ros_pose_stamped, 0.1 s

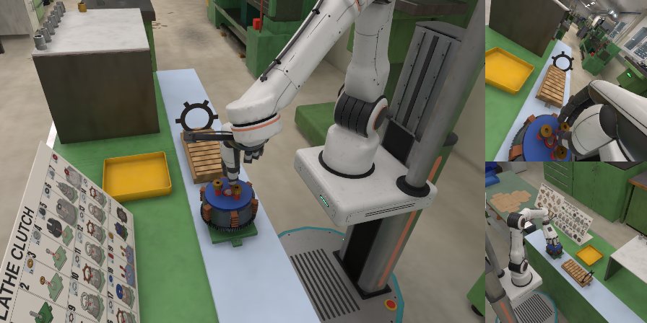R 450 70 976, 0 -8 -100, -23 -97 8, 15, tips 21 50 176, 34 84 178, 9 88 178, -14 57 88, -30 57 78. Base. Camera 642 705 1498, -26 -77 -59, -95 30 4
pose: {position: {x: 0.4502, y: 0.0700, z: 0.9765}, orientation: {x: 0.993, y: -0.113, z: 0.005, w: 0.040}}
gripper: {position: 0.0145}
thumb: {thumb_x: 0.0209, thumb_y: 0.0501, thumb_z: 0.1760}
index: {index_x: 0.0341, index_y: 0.0839, index_z: 0.1779}
middle: {middle_x: 0.0090, middle_y: 0.0881, middle_z: 0.1782}
ring: {ring_x: -0.0136, ring_y: 0.0570, ring_z: 0.0877}
little: {little_x: -0.0296, little_y: 0.0567, little_z: 0.0785}
base: {forward: 0.0000, left: 0.0000, turn_left: 0.000}

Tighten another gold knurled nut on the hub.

pose: {position: {x: 0.4527, y: 0.0688, z: 0.9764}, orientation: {x: 0.934, y: -0.354, z: -0.009, w: 0.038}}
gripper: {position: 0.0004}
thumb: {thumb_x: 0.0228, thumb_y: 0.0625, thumb_z: 0.1722}
index: {index_x: 0.0328, index_y: 0.0767, index_z: 0.1758}
middle: {middle_x: 0.0083, middle_y: 0.0783, middle_z: 0.1745}
ring: {ring_x: -0.0141, ring_y: 0.0580, ring_z: 0.0838}
little: {little_x: -0.0296, little_y: 0.0576, little_z: 0.0756}
